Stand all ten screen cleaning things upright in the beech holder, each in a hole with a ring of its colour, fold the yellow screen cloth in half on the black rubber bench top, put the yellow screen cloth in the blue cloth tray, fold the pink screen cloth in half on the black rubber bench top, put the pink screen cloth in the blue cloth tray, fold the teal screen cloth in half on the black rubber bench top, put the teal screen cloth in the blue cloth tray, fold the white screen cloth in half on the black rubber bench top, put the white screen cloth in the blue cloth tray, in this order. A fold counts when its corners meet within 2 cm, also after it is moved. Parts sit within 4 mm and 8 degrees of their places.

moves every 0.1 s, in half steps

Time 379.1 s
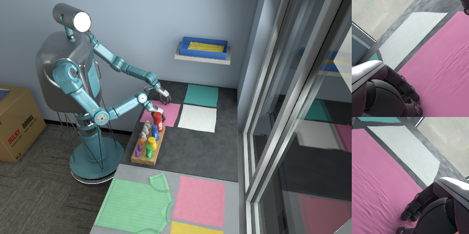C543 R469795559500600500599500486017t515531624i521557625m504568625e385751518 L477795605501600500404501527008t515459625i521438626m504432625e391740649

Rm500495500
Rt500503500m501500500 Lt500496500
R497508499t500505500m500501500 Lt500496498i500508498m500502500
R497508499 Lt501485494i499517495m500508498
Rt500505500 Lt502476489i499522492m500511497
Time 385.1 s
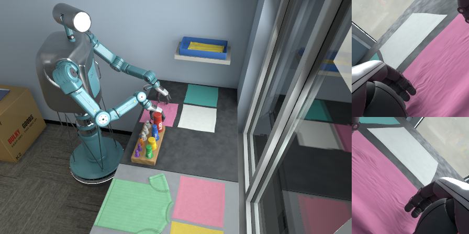C543 R467793558500600500599500486043t515518624i522576625m504576625e388749512 L476793605500600500404500527042t515482625i521425625m504425626e391740650

R497496499 L497496502m500500499
R497498499 L497498502
hold
R499500498
L500500500
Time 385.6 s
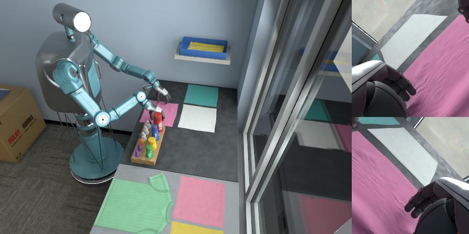C543 R467793558500600500599500486043t515518624i522576625m504575625e388749512 L475792605501600500404501527042t515482625i521425625m504425625e390741651

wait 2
R498500501
L499502498499500503500
R497502502499500503500 L497502499500500504500
R495504503502498506500 L496504500502500506500
R494504506503498508500 L494504502503500508500
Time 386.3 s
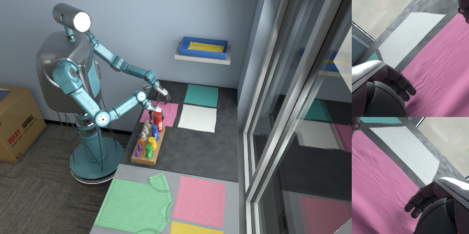C543 R465793559498600500599502487043t515518624i522576625m504575625e388749512 L474793605497600500404497527042t515482625i521425625m504425625e391740650

R493504504503500508500e511494495 L493506500503500508500
R495502503502500506500e515490490 L494506499503500508500
R497502502502500506500e514492491 L496504500502500506500
R497502502500500504500e508496497 L497502499500500504500
R497502502499500503500
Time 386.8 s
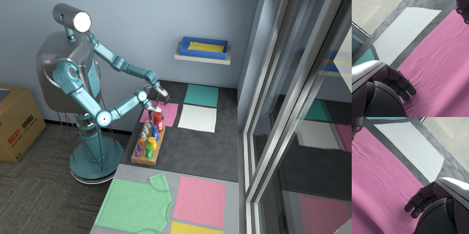C543 R464794560492600501599508487043t515518624i522576625m504575625e390748511 L473794605492600502404492527042t515482625i521425625m504425625e392740649

L500500500
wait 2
L500502500
R500502500
R500504500 L500502500
R500504500 L500504500
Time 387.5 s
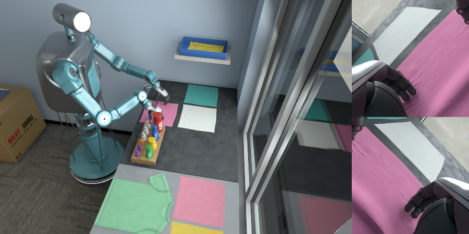C543 R464794560492600501599508487043t515518624i522576625m504575625e390748511 L473794605492600502404492527042t515482625i521425625m504425625e392740649

R500504500
R500504500 L500504500
R502504499 L502502499
R504504500 L504502500
R508504497i499499500 L508504497
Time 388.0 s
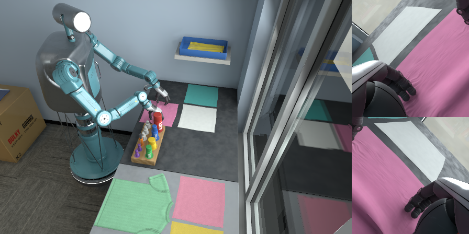C543 R464795560492600501599508487042t515518624i522575625m504575625e391748512 L473795605492600502404492527042t515482625i521425625m504425625e392739649

R510502496 L510504496
R511502498 L511504498m500499501
R511502498i500502500 L511502498i500497501
R511502498i500503500 L511502498i500496501
R511502498m500502500 L511502498i500496501m500497501
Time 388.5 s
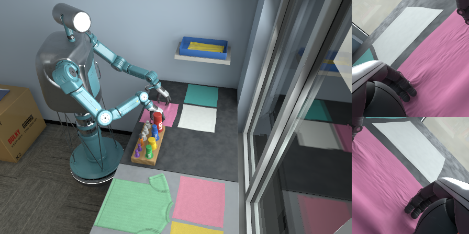C543 R467795559492600501599508487041t515518624i521573625m504574625e392747512 L476795605492600502404492527040t515482625i521427625m504426625e394738647

R511502498 L511504498i500495501
R510502496i500503501m500502501 L511504498m500497501
R508504497i501504501m500502501 L507502500i500494501
L506502501m499496501
R503504498 L503504501501500502500i500494500
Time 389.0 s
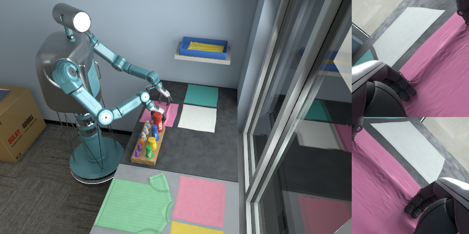C543 R468795559492600501599508487041t515518624i521573625m504574625e393746513 L477794604492600501404492527042t515482625i521426626m504425625e395737646

L503504501
Ri500506501m500503501
hold
Lm500497500
Ri500506500 Li500498500
R502504499
R502502499 L501502502
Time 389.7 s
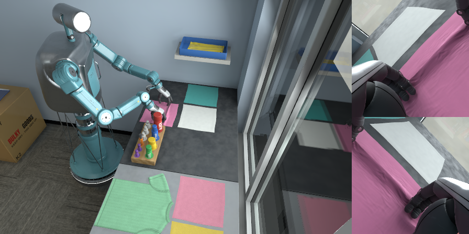C543 R468795559493600501599508487042t515518624i521575625m504575625e393746513 L477794604492600502404491527043t515482625i521423625m504424625e396737645

Ri500505500 L501500502i500498500m501499501
R502500499500500500500m500503500 L503500501501500497500i500499500
R502498499501500497500 L504498502500500496500
R499500498498500494500i500500501 L506500501498498494500i500502500
R497500499497500492500i500496500m500499500 L504500500497498492500
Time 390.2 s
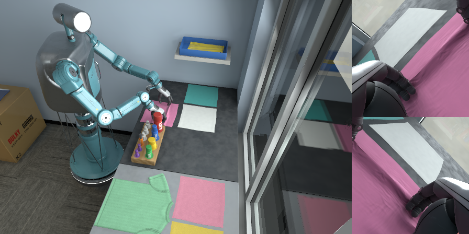C543 R469795559495600501599505487046t515518624i521580626m504578625e392747512 L478794605494600502404494527044t515482625i521422625m505423626e395737646

R498500501499500491500m500498500 L503502498498498489500i500502500m500501499
R498500501500500493500 L504502500499498491500
R497502499500500496500 L504502500498500494500i500501500
Ri500499500
R500500500499500498500
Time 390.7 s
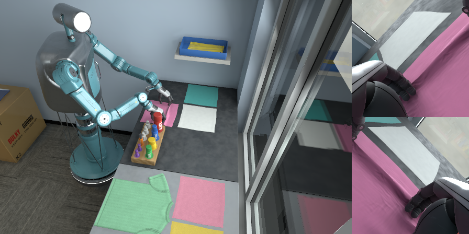C543 R468795559500600500599500487043t515518624i521576625m504576625e390748511 L480795604500600500403500526043t515482625i521424625m505424625e393739647

hold
hold
R500502500
R500504500 L500504500
R500506500 L500506500
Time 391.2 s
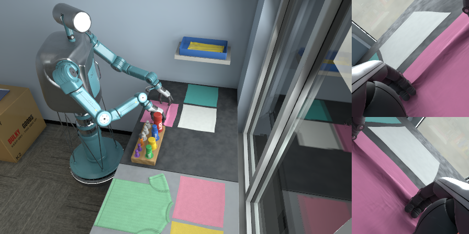C543 R468795559500600500599500487043t515518624i521575625m504576625e390748511 L480795604501600500403501526043t515482625i521425625m505424625e393739647

R500506500 L500506500
R500506500 L500506500t500499500
R500508500 L500508500
hold
Lm499501500
hold
R500506500t500501501 L500506500
Lm500500501
Lt500498500
Rt501501500
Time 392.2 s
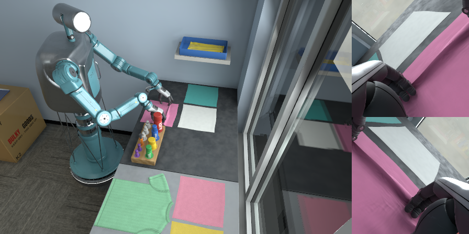C543 R469795559500600500599500487042t515518625i521575625m504576625e390748511 L480795604501600500403500526042t515483625i521425625m504425625e393739646

Rt501501500
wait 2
R497506499t501506500i500495500m500495500 L498506501t500494500i500505500m500505500
R496506500 L495506503499498498500
R493506500i500495500m500495500 L493508504i500505500m500506500
R493506500t501506500i500495500m500495500 L492508503499500498500t500494500i500505500m500506500
R494508499t500506500i500495500m500495500 L494508502t500495500i500505500m500506500
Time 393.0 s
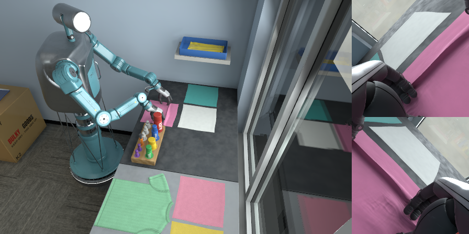C543 R467795559500600500599500487033t515523625i521570625m504570625e390748511 L479795604502600500403502525032t515478625i521430625m504431626e392740647

R494508499t500506500i500495500m500495500 L493508504t501495500i500505500m500506500
R493506500t500506500i500495500m500494500 L493508504t501494500i500505500m500506500
R493508500t501507500i500494500m500495500 L493508504t501494500i500505500m500506500
R493508500t501507500i500494500m500494500 L493508504t500495500i500505500m500506500
R493506500t501508500i500494500m500494500 L493508504t500494500i500505500m500506500
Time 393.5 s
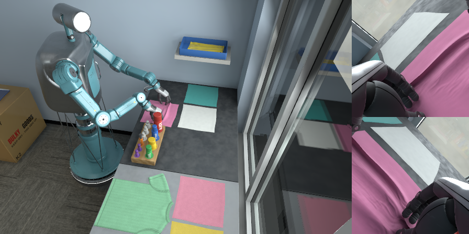C543 R466795559500600500599500487018t514529625i521562626m504563626e389749511 L477795605502600499403502526017t515471625i521438625m504439626e391741649

R493506500t501508499i500494500m500494500 L493508504t500494500i500505500m500506500
R493508500t501508499i500493500m500494500 L493508504t500494500i500505500m500507499
R493508500t501509499i500493499m500494499 L493508504t500493499i500506500m500507499
R493506500i500492499m500494499 L492508503t500493499i500506500m500507499
R490508499t500507499m500493499 L493508504t500493500i500506500m500506500
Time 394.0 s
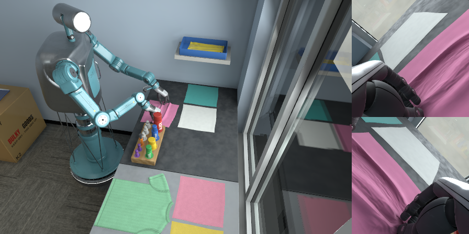C543 R465795559501600500599499487006t515536625i521557626m504556626e388749510 L476795605502600499403502526004t515465625i521445626m504447626e389742650

R490508499t500507499i500498499 L493508504t500494500i500506499m500506500
Rt500508499 L492508505t500494499i500507498m501501499
R493510500t500508498i499493498 Lt500491499
Rt502517493i499486495m500493496 Lt500494499i500503499m501505498
R494508499t503526488i498479492m501489494 Lt501486495i499509496m500508497
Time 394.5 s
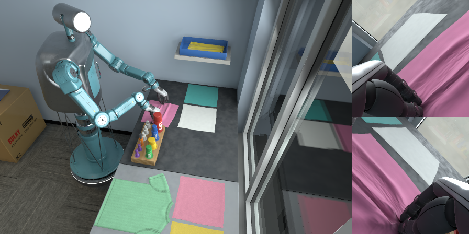C543 R464795559501600500599499487000t515540625i521555626m504554627e387749510 L475795605503600499403503526000t515461626i522448626m504448626e388742650

Rt503529486i498478490m501488494 Lt502477490i498516493m500511496
Lt503470485i497521490m501513493
hold
Lm502509495
hold
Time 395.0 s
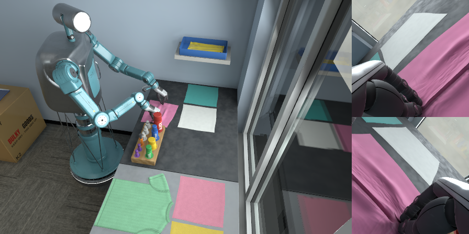C543 R464795559501600500599499487000t515540625i521553626m504551625e387749510 L475795606503600499403503526000t515459625i522450625m503453625e388742650

hold
Lt503472487
L500502500500500500500i497518491
L500504500t502481491i498511495m499503497
L497510499501500502500t501501498i499490501m498489501
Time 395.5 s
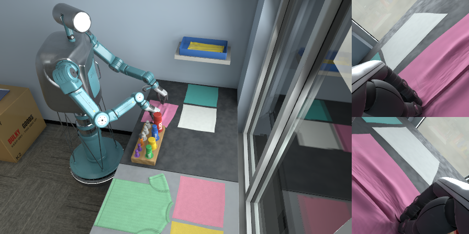C543 R464795559501600500599499487000t515540625i521553626m504551625e387749510 L475794606503600499403503526000t515459625i522450625m506453625e388742651

L497508499t500517500i500482500m499479500
L500504500t500520501i499481501m499481501
Lt500520500i499483499m499486499
L503500498t500513500i499488499m499490500
L505500497501500502500t500508499i499496499m499495500
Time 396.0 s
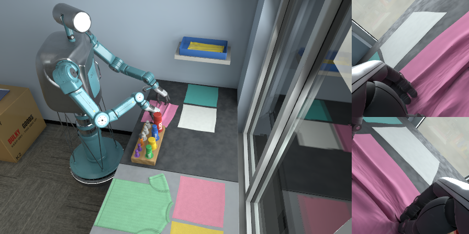C543 R464795559501600500599499487000t515540625i521553626m504551625e387749510 L475795606502600500403502526033t515478624i521428625m504431625e389742650

Lm500498501
L505500497501500502500t500499501i500502501
R496508500 L505500497499500503500t500496501
L505500497t500495500i500501500m500501500
L503500498501500502500t500490498i500505499m500504499
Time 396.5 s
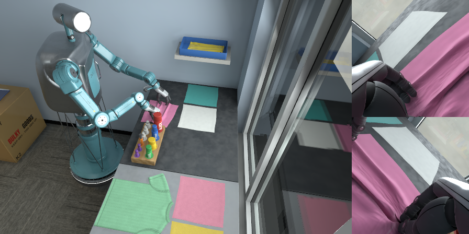C543 R464795559501600500599499487000t515540625i521553626m504551625e387749510 L476795605500600500403500526035t515479624i521428626m504429625e390741649

L502500499t500489498i500507499m500505499
Lt500501500i500499500m500499500
Lt500505501
hold
hold
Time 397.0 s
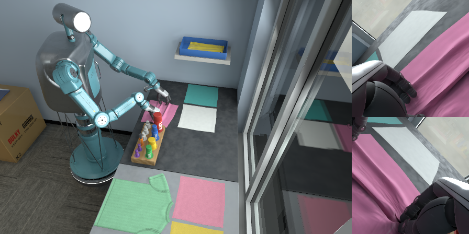C543 R464795559501600500599499487000t515540625i521553626m504551625e387749510 L476795605500600501403500526031t515476624i521429625m504430625e391741648

L500502500
L500504500
L500506500499500498500
L500506500
L500508500
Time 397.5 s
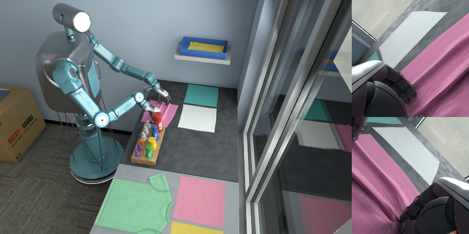C543 R463795559501600500599499487000t515540625i521553626m504551625e387749510 L476795605501600500403501526033t515478624i521429625m504430625e390741648

hold
Li501500501m500498501
hold
L498506501t500500501
hold
Li501499500
Lt500499500i500499500
Li500499500m500498500
Li500499500
hold
Lt500497500i500503500m500501500
L497508502t500494500i500506500m500505500
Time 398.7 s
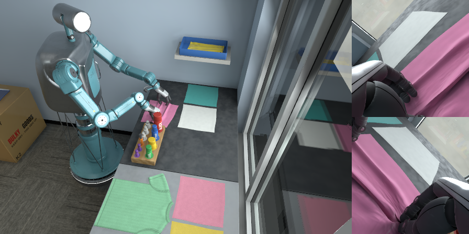C543 R463795559501600500599499487000t515540625i521553626m504551625e387749510 L476795605501600500403501526033t515477625i521429626m504428625e391741648

L494508502
L492508503t500493500i500507500m500505500
L492508503t500493499i500507499m500505500
L492508503t501493499i500507499m500505500
L490508504t501493499i500508499m500505500
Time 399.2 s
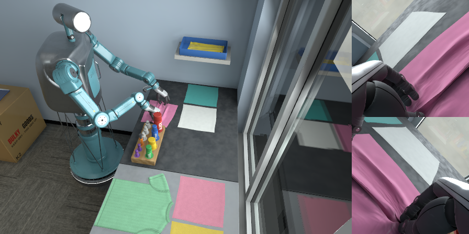C543 R463795559501600500599499487000t515540625i521553626m504551625e387749510 L475795605501600500403501526019t514471625i522437626m504435625e389742649

L492506505m500505500
L492506505t500496500i499505500m500506500
L489508505t500497500i500505500m500501499
L489510505t500497500i500505500
L489510505t500496500i500506500
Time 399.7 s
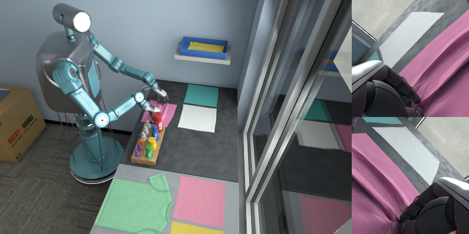C543 R463795559501600500599499487000t515540625i521553626m504551625e387749510 L473795605502600500403502526009t515464624i522444626m504436625e388743650

L490508504t500496500i500503500
L490510504t500496500i500502499
Lt500496500
Lt500496500
Lt500496500
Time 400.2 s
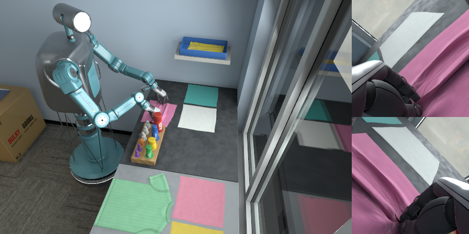C543 R463795559501600500599499487000t515540625i521553626m504551625e387749510 L472795606502600500403502526004t515459624i522441627m504437625e387743651

Lt500496500i499504499
Lt500495500
hold
hold
L497510502t501492496i499511496m500503499
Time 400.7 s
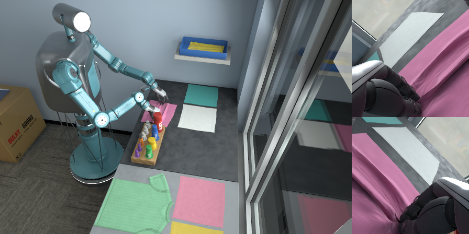C543 R463795559501600500599499487000t515540625i521553626m504551625e387749510 L472795606502600500403502526002t515456625i521441627m504437625e387743651

Lt502482491i499518493m500506498
L497508502t503474486i498524490m500509497
hold
hold
L497508499i495521491
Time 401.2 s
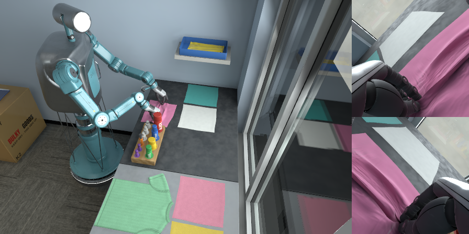C543 R463795559501600500599499487000t515540625i521553626m504551625e387749510 L472795606501600500403501526000t516453623i525444626m504441624e387743651

hold
Li494520491
R496506500 L497504499t504479489i492516492
R496502500 L497500502
R496498500 L498494504i496517492
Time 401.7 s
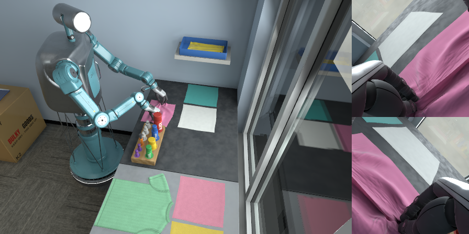C543 R463795560501600500599499487000t515540625i521553626m504550625e387749510 L472795606501600500403501526000t510451622i519446626m503440624e387743651

R496490500 L498488504t507479490i500519491
R494484499 L498482501
R497476499 L498478501
R498472501 L498472501
R498472501 L497472502500502500500
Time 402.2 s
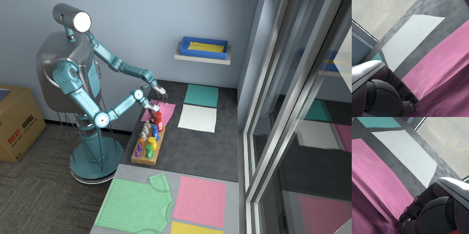C543 R462789560501600500599499487000t515540625i521553626m504549624e387749510 L471789606501600500403501526000t508451621i517445626m503438625e387743652

R496474500 L497474502m501508496
R497478499 L496478500
R498484501 L497482499
R498488501 L500486500
R498492501 L501492502
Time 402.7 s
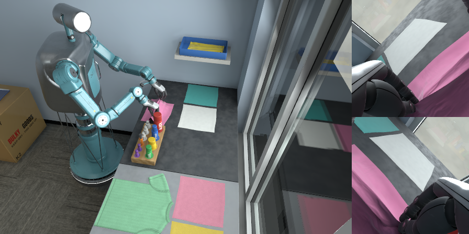C543 R462784560500600500599500487000t515540625i521553626m504549624e388749510 L470784606501600500404501527000t508450621i517445626m504438625e387742654

R500496500 L500496500
R500498500 L500498500
hold
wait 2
R500498500 L498498501
R499494498 L497494499
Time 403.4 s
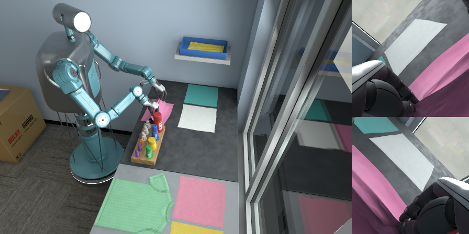C543 R461784560500600500599500487000t515540625i521553626m504549624e388749510 L470784606501600500404501527000t508450621i517445626m504438625e387742654

R497488499501498497500 L494490502
R496484500 L491484501499498498500
R496478500499498498500 L488478503
R494472499499498498500 L485472502499496498500
R493468500499496498500 L484468501499496498500
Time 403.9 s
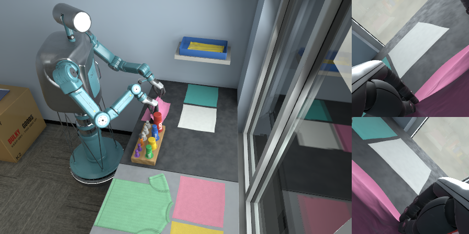C543 R460778560502600500599498489000t515540625i521553626m504549624e388748509 L467778606502600499403502525000t508451621i517445626m504438625e386743656

R491464501501496497500 L481466500501496497500
R491464501501496497500 L478464502501496497500
R490466499501494497500 L475466502500496496500
R490466499498494497500e508492486 L475466502498494497500
R490468499498494497500 L472468501499494498500
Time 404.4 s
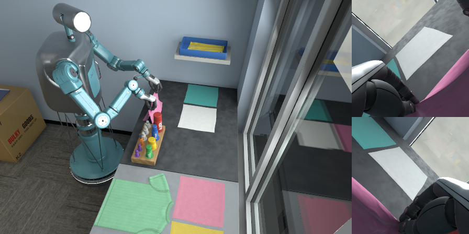C543 R458769560506600500600494493000t515540625i521553626m504549624e389747507 L461769606506600499402506520000t508451622i517445626m504438625e383744658

R488470500501494497500 L472470501499494498500
R484476501501494497500 L471476502501496497500
R482482502 L469482503501496497500
R481488503500496500500 L469488503500496500500
R481492503 L473492503
